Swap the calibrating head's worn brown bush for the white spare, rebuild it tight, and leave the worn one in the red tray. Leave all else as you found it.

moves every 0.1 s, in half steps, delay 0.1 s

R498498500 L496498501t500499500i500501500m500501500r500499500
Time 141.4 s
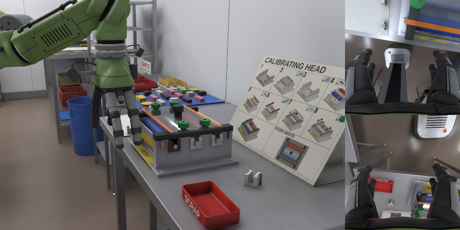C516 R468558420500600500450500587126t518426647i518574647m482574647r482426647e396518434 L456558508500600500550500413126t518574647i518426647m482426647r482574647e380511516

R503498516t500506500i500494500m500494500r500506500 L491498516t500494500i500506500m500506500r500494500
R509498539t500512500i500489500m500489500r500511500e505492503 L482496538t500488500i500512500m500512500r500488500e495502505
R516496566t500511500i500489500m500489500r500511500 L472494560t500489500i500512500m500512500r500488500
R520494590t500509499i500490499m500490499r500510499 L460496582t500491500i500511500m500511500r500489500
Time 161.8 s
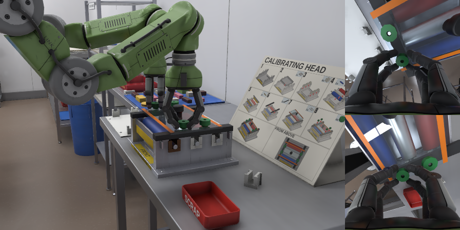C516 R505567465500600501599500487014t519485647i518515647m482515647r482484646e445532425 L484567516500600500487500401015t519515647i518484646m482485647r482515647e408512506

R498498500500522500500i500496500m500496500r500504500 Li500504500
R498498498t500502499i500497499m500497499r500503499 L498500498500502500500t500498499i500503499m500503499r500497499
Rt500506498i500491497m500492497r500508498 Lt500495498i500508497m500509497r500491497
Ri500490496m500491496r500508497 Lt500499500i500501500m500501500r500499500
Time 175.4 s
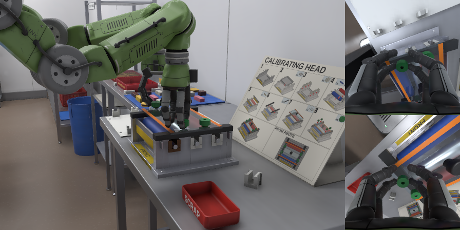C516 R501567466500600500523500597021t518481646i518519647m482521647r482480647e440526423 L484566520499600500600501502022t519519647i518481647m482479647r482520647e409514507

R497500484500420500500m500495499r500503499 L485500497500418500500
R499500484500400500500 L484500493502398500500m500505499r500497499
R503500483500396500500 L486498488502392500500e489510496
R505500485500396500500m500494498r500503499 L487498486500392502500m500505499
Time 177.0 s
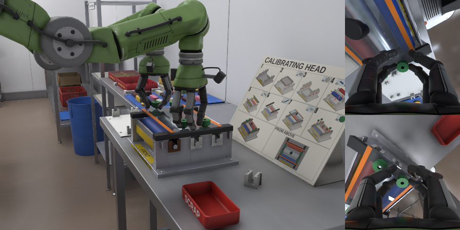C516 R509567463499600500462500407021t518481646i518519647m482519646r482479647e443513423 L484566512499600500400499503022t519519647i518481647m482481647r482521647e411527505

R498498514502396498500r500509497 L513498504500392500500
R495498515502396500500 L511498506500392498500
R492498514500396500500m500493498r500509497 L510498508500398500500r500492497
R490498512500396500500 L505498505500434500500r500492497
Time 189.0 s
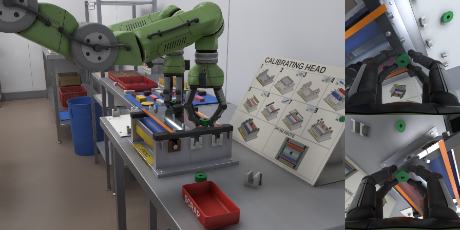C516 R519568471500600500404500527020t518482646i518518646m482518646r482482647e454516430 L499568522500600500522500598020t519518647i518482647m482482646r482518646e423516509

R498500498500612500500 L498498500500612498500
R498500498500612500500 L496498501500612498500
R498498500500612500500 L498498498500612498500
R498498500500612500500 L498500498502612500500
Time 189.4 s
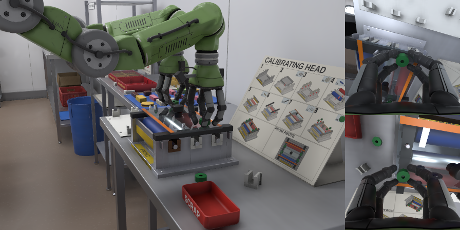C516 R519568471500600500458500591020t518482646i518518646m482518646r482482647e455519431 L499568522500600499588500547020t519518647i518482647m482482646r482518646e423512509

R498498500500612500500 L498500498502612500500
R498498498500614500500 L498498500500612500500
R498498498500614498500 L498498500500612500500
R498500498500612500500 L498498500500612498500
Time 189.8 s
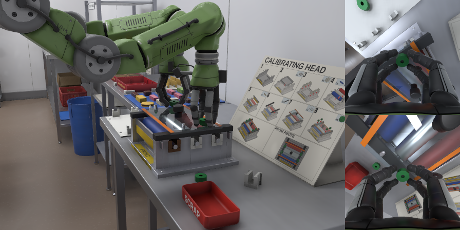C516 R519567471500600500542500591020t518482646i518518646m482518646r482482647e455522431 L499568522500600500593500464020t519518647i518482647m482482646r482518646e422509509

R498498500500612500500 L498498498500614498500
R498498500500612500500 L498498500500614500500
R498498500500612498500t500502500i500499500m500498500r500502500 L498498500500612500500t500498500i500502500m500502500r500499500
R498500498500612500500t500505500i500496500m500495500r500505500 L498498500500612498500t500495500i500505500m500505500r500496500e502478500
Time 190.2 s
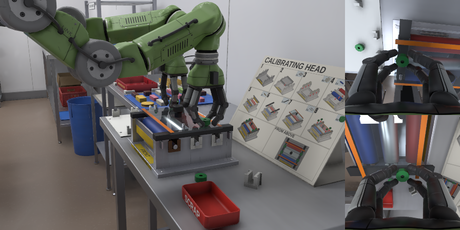C516 R519568471500600500596500528020t518482646i518518646m482518646r482482647e456524431 L499568522500600500534500406020t519518647i518482647m482482646r482518646e422506509

R498498498500606500500 L498500498500606498500
R498498498500570500500t500505500i500496500m500495500r500505500 L498498498500570500500t500495500i500505500m500505500r500496500
Rt500504500i500496500m500496500r500504500 L498498498500526500500i500504500m500504500r500496500
R498500498500504500500t500502499i500497499m500497499r500504499 Lr500496500
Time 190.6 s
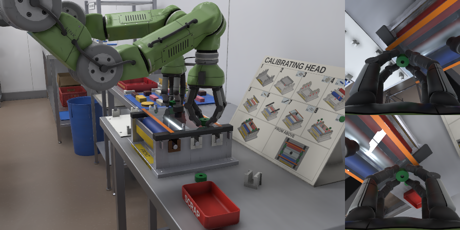C516 R519568471500600500594500466010t518487646i518514646m482513647r482487647e456526432 L499568522500600500471500404009t519512647i518487647m482487647r482514646e422503509

Rt500506498i500492497m500491497r500509497 Lt500498499i500503499m500504499r500497499
R498498498500494498500t500506497i500491496m500491496r500509496 L498498500500494500500t500495497i500508496m500508496r500493497
R498498498500456500500t500505498i500493498m500494498r500507497 L498498500500456500500t500496498i500506497m500506497r500495498
R498498500500412500500t500505498i500492497m500494498r500507497 L498498498500412500500t500495498i500507497m500507497r500494497
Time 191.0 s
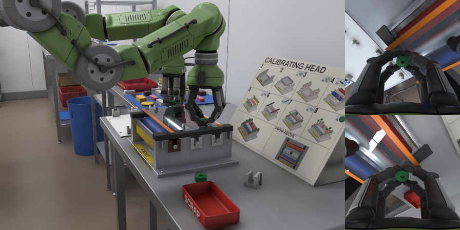C516 R519568471500600500596500472005t518490646i518511645m482507645r482492645e456526431 L499568522500600499477499403002t519509645i518491645m482491645r482511645e422503509

R498496500500392500500t500506497i500490496m500493497r500508496 L498496498500392500500t500495499i500507498m500507498r500493498
R498496500500388500500t500507497i500489495m500492496r500510495e500484498 L498496498500388500500t500494498i500508497m500509497r500491497
R498498498500388500500t500508497i500487495m500491496r500511495 L498498498500388500500t500494498i500510496m500510496r500490496
R498496498500388500500t500508497i500486494m500489495r500512495 L498498498500388500500i500510496m500511496
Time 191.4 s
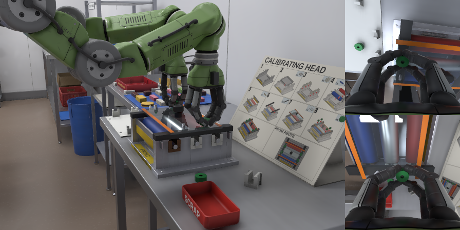C516 R519568471500600500587500550002t519491645i518510645m482506644r482493645e456524431 L499568522500600499555499416000t519507645i518492645m482492645r482509645e422506509

R498496498500386500500t500508497 L498496498500386500500i500509496m500509496r500492496
R498496498500386500500i500488495m500490496r500511495 L498496498500386500500t499497499i500506498m500506498r500494498
R498496498500388502500t499504498i500491496m500493497r500508496 L500498498500388500500t499499500i500504499m500504499r500497499
R498496498500388502500t499502499i500493498m500495498r500506498 L500498500500388500500t499500500i500502499m500502499r500498499
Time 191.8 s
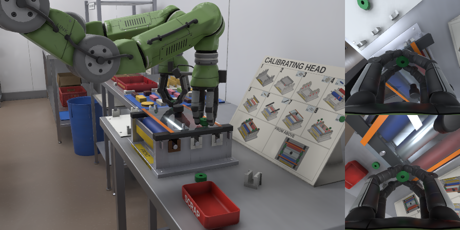C516 R519568471500600500519500598000t519494645i518508645m482506645r482494645e455522431 L498568522501600499599499487000t519507645i518492645m482493645r482509645e422510509

R498498498500386500500t499501500i500495499m500497499r500503499 L498498500500386502500i500502499m500502499r500499500
R498498498500388500500t499500500i500497499m500499499r500502499 L498498500500386502500t500501500i500501499m500501499r500499500
R498498498500388500500i500498499m500500501r500501499 L498498498500388500500i500501500m500501500r500500501
R498498498500386500500t500499500m500501500r500501500 L498498498500388500500m500501500
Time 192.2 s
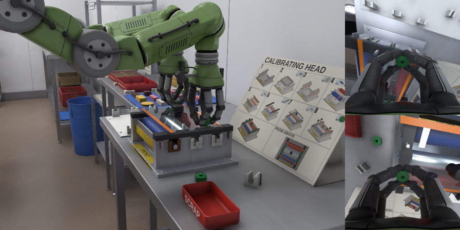C516 R520567471500600500438500578000t519493645i518509646m482507645r482493645e455519431 L499568522500600500574500567001t519508646i518491646m482491646r482510646e423513509

R496498499500388500500t500499501i500499500r500500501 L500498500500388500500t500501500i500500501
R498498498500388500500m500501501e498480498 L500498500500388500500m500501500r500501500e504506501
R498498498500388500500m500502501r500499500 L498498498500388500500m500501500
R497498496500388500500t499499500i500499500 L498500498500386500500
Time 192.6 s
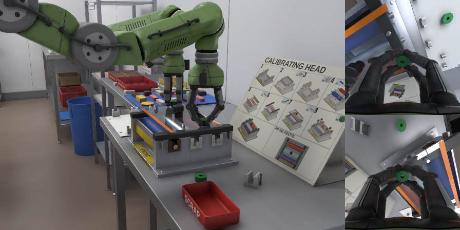C516 R519567471500600500400500504002t519492646i518510646m482507645r482492646e454516430 L499567522500600500498500600002t519509646i518491647m482491646r482510646e423516509

R498500498500386500500 L500500500498386500500t500500501m500500499
R498500498500386500500 L498500500498388500500
R498498498500388500500 L498498500500388500500
R500498498500388500500m500503501 L498500500500386500500
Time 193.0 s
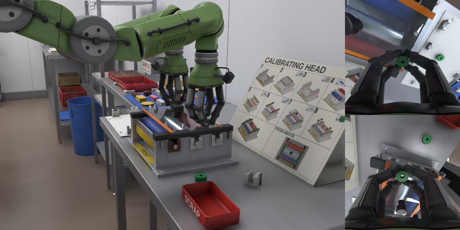C516 R519567471500600500432500427002t519491646i518509646m482507645r482491646e454513430 L499567522500600499423501564002t519509646i518491647m482491646r482511646e423519509

R500498498500386500500 L498500500500386500500m500500501
R498498498500386500500 L498498500500388500500i500499500
R498500500502388500500 L498498500500388500500
R498498500502388500500 L498500498498388500500
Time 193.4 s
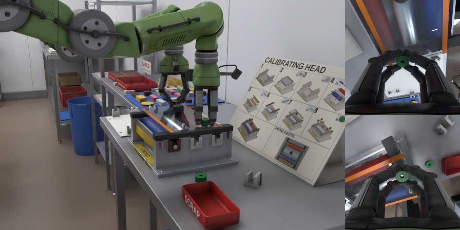C516 R519567471500600500511500401002t519491646i518509646m482507646r482491646e454510430 L499567522500600500401500483002t519509647i518491647m482491646r482511646e424521509

R498498498500388500500 L498500498498388500500
R498500498500392500500t500499501 L498500500500392500500
R498498498500430500500t500497501i500502500m500503501r500498501 L498498500500430500500t499502500i500498500m500498500r500501500
R498498498500480500500t500494501i500506500m500507501r500494501 L498498498500480500500t499506500i500494500m500494500r500504500
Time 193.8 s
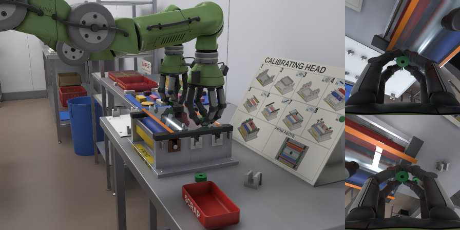C516 R519567471500600500579500439002t519491646i518509646m482508646r482491646e454507430 L499567522500600500443500417002t519509647i518491646m482491647r482511646e425524510

R498500500500538500500t499491501i500508501m500510501r500492501 L498500498500538500500t500508500i500491500m500492500r500507500
R498500498500588500500i500508500r500492500 L498498498500588500500t500507500m500492500
R498498498500610500500t500496500i500505500e502508502 L498498500500610500500
R498498500500612500500i500502500 L498498500500612498500t500501500m500498500
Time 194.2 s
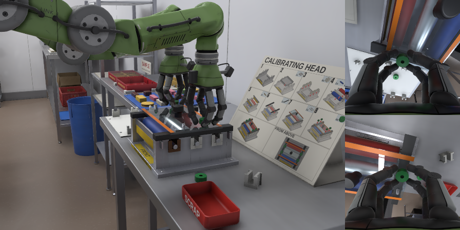C516 R519567471500600500549500413018t518483647i518517646m482517647r482483646e454508430 L499567522500600499416500446018t518518647i518483646m482483646r482517646e425523510

R498498500500612498500r500499500 L498498500500612498500e498482500
R498498500500612498500 L498500498502612500500
R498498500500612500500 L498498498502612500500
R498498498500614500500 L498498500500614500500
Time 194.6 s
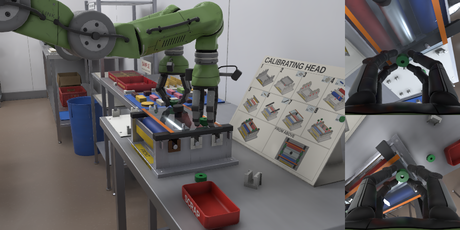C516 R519567471500600500467500406020t519482647i518518647m482518647r482482646e454510430 L499567522500600500404500528020t518518647i518482646m482482646r482518646e424520509

R498498498500614500500 L498500500500612500500
R498498500500612500500 L498498498500612500500
R498500500500612500500 L498498498500612500500
R498500498500612500500 L498500500500612498500
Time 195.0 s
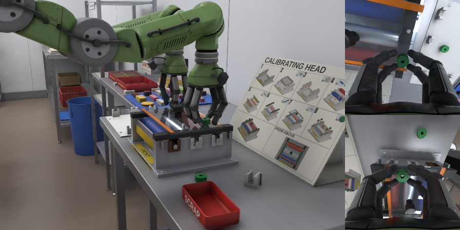C516 R519567471500600500407500464020t519482647i518518647m482518647r482482646e454514430 L499567522500600500458500591020t518518647i518482646m482482646r482518646e423518509

R498498498500612500500 L498498500500612498500
R498498500500612500500 L498498498502614500500
R498498500500612500500 L498498498502614500500
R498498498500612500500 L498498500500612500500
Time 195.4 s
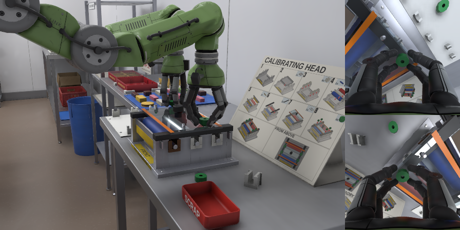C516 R519567471500600500412500547020t519482647i518518647m482518647r482482646e454517430 L499567522500600500542500591020t518518647i518482646m482482646r482518646e423515509

R498500498500612500500 L498500500500612500500e500478500
R498498500500614500500 L498500498500612498500
R498498500500614500500 L498498498500612498500
R500498498500612500500 L498498500502612500500
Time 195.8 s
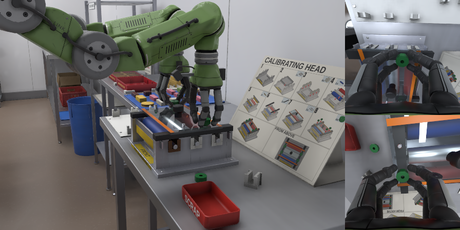C516 R519567471500600500479500598020t519482647i518518647m482518647r482482646e455520431 L499568522500600499596500528020t518518647i518482646m482482646r482518646e422511509

R498500498500612500500 L498498500502612500500
R498498500500612500500 L498498498500612500500
R498498500500612500500 L498498498500612500500
R498498498500612500500 L498498498500612498500
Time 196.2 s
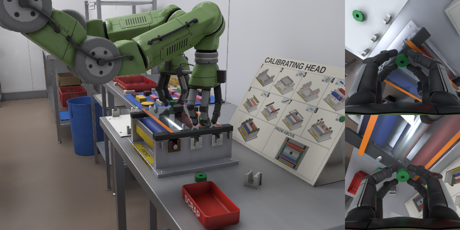C516 R519567471500600500560500580020t519482647i518518647m482518647r482482646e455523431 L499567522500600500584500445020t518518647i518482646m482482646r482518646e422508509

R498500498500612500500 L498498500500612498500
R498498498500612500500t500503500i500498500m500497500r500502500 L496498501500612500500t500497500i500502500m500502500r500498500
R498498498500612500500t500506500i500495500m500495500r500504500 L498500498500614500500t500495500i500505500m500505500r500496500
R498498500500608500500i500495500m500495500r500504500 L498500498500608500500t500495500r500496500
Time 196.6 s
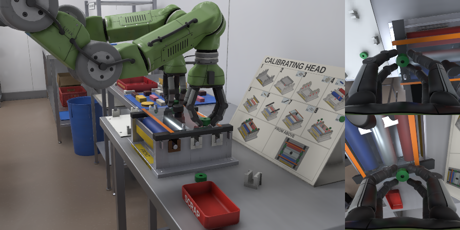C516 R519567471500600500600500507018t519484647i518517647m482517647r482483646e456525431 L499567522500600500513500401018t518516647i518483646m482483646r482517646e422505509

R498498500500570498500t500505500i500495500m500495500r500504500 L498498500500570500500t500495500i500505500m500505500r500496500
Ri500496500r500504500 Li500504500m500504500r500496500
R498498498500504500500t500503499i500496499m500496499r500503499 L498498500500504498500t500496498i500505498m500505498r500495498
Rt500501500i500498500m500499500r500503500 Lt500499500i500501500m500501500r500499500
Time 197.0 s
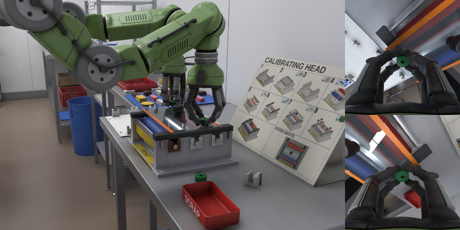C516 R519567471500600500594500466007t519489647i518512647m482511647r482487646e456526432 L499567522500600499471500404006t518511647i518488646m482488647r482512646e422503509

Lt500498499i500503499m500503499r500497499
R498498498500494500500 L498498498500494500500t500494498i500508497m500508497r500492497
R498500498500456500500 L498498498500456500500t500489496i500514494m500514494r500486494
R498500498500412500500t500501499 L498498500500412500500t500493498i500508497m500509497r500492497
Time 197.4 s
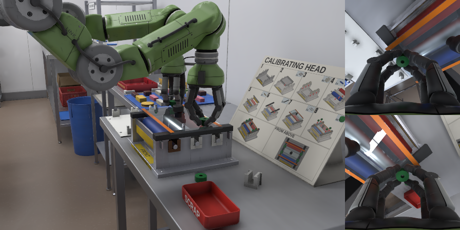C516 R519567471500600500596500472006t519489647i518511647m482511647r482489646e456526432 L499568522500600499477499403001t519509646i518492645m482490646r482509645e422503509

R498498498500392500500i500498499e498484498 L498498498500392500500r500494498e504506501
R498498498500388500500 L498496498500388500500t500498499i500504499m500506498r500496499
R498498498500388500500t499499500 L498496498500388500500t500499499i500503499m500505498r500497499
R498498498500388500500 L500498498500386500500i500502499m500503499r500498499
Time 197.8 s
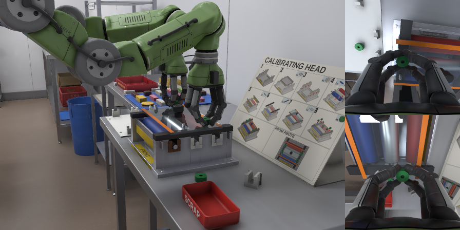C516 R519567471500600500587500550005t519490646i518512647m482511647r482489647e456524431 L498567522501600499555499416000t519507646i518493645m482492646r482507645e422505509

R498498498500386500500i500497499 L500498498500386500500t499500500i500501500m500502500r500499500
R498498498500386500500r500501500 L498498500500388502500i500499500r500500501
R498498498500388500500 L500498500500388502500t499501500m500501499r500501500
R498498498500388500500m500499499 L500498498500388500500m500501499r500501500
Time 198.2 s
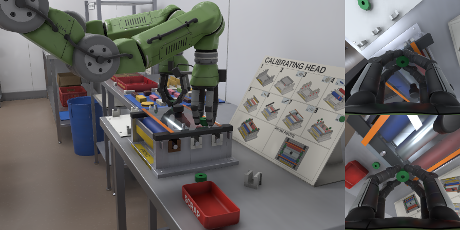C516 R519567471500600500519500598005t518490646i518511647m482511647r482489647e455522431 L499567522500600500599500487000t519508646i518493645m482491646r482508646e422509509

R498498498500388500500 L498498498500386500500
R498498498500388500500 L498498500500386500500i500499501m500501500
R498498498500386500500 L498498500500388500500
R498498498500386500500t500499501r500502500 L498498498500388500500t500501501r500502501
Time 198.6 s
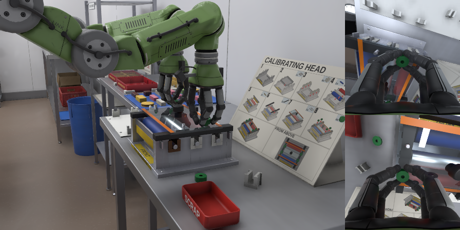C516 R519567471500600500438500578005t518490646i518510647m482511646r482489647e455519430 L499567522500600500574500567000t519508646i518492646m482490646r482508645e423513509

R498498498500388500500m500499500 L498498498500388500500m500501500
R498498498500388500500 L498498500500388500500
R498498498500388500500r500502499e500478500 L500498500500388500500i500498500
R498498498500388500500 L500498500500386500500
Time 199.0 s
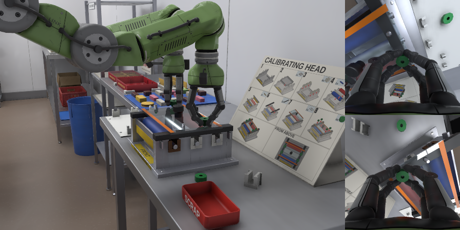C516 R519567471500600500400500504005t518489647i518510646m482511647r482489647e454517430 L499567522500600500498500600000t519509646i518492646m482490646r482508646e423516509

R498500498500386500500t500501500i500499500 L498498498500386500500
R498498498500386500500 L498498500498388500500
R498498498500388500500r500502499 L498498500498388500500
R498498498500388500500t500501499 L498498500500388500500
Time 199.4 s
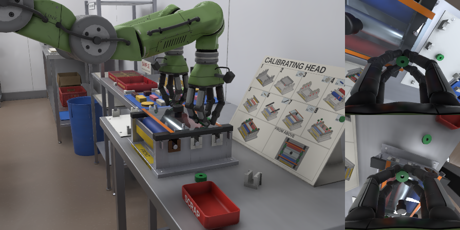C516 R519567471500600500432500427005t518489647i518510647m482510647r482489647e454512430 L499567522500600499423501564001t519509646i518492645m482490647r482508646e423519509

R498498498500388498500 L498498498500388500500e504504501
R498498498500388500500i500500499r500502499 L498498498500386500500
R498498498500386500500t500501499 L498500500500386500500
R498498498502386500500 L498498500498388500500
